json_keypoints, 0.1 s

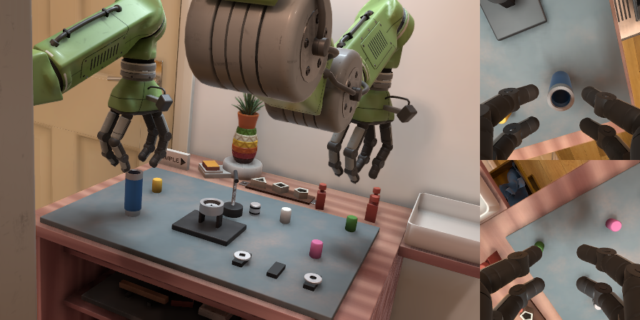R 576 -222 149, 0 0 -100, -89 45 0, 33, tips 18 -25 147, 18 25 147, -18 25 147, -18 -25 147. L 431 150 119, 0 0 -100, -93 37 0, 41, tips 18 29 146, 18 -29 147, -18 -29 146, -18 29 146. Base. Camera -316 -377 429, 87 37 -31, 42 -90 10
{"right": {"points": [575.6, -222.1, 269.0, 599.5, -233.8, 149.0, 551.8, -209.6, 149.1], "thumb": [18.4, -24.8, 146.5], "index": [18.4, 24.7, 146.8], "middle": [-18.4, 24.7, 146.8], "ring": [-18.4, -24.5, 146.6]}, "left": {"points": [430.6, 150.0, 239.2, 402.2, 161.6, 119.2, 459.3, 139.0, 119.2], "thumb": [18.0, 28.5, 146.5], "index": [18.4, -28.9, 146.5], "middle": [-18.4, -29.2, 146.3], "ring": [-18.4, 29.2, 146.3]}, "base": [0.0, 0.0, 0.000]}

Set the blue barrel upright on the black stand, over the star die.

{"right": {"points": [575.3, -222.2, 269.1, 599.1, -233.8, 149.1, 551.6, -209.8, 149.2], "thumb": [18.4, -24.4, 146.3], "index": [18.4, 25.0, 146.9], "middle": [-18.4, 25.1, 146.9], "ring": [-18.4, -24.4, 146.9]}, "left": {"points": [431.0, 149.5, 239.2, 402.1, 160.7, 119.3, 459.4, 138.3, 119.2], "thumb": [18.0, 28.9, 146.4], "index": [18.4, -29.0, 146.6], "middle": [-18.4, -29.3, 146.2], "ring": [-18.4, 29.3, 146.2]}, "base": [0.1, 0.0, 0.000]}
